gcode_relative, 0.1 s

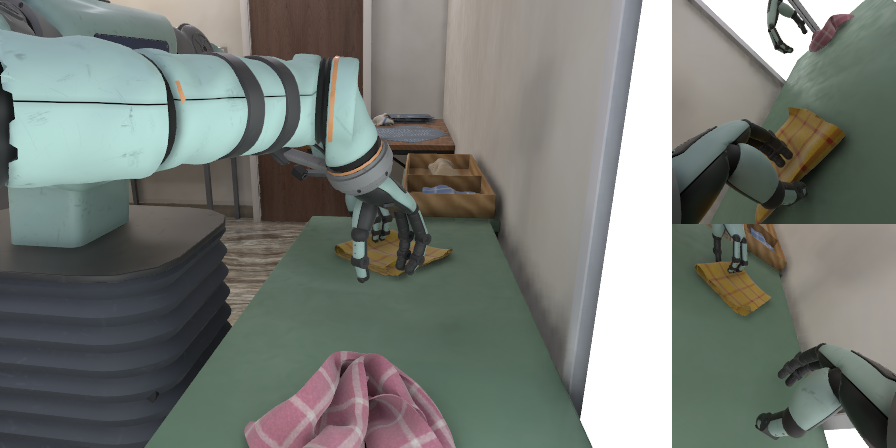R 460 -146 89, -4 -4 -100, 70 71 -6, 46, tips 13 10 104, 18 69 105, 3 69 105. L 414 168 22, 16 -16 -97, -68 70 -22, 30, tips 12 -19 104, 18 -61 105, 3 -61 105. Base. Camera 489 -668 297, -15 95 -29, 99 15 -1

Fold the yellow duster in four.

T1 G91 G1 X0.0 Y0.0 Z0.0 A0.0 B0.0 C0.0 S45.7
T2 G91 G1 X-0.9 Y1.1 Z0.6 A1.1 B1.3 C0.0 S38.5
T2 M100 (thumb) 0.0 1.8 0.0
T2 M100 (index) 0.0 -1.4 0.0
T2 M100 (middle) 0.0 -1.5 0.0
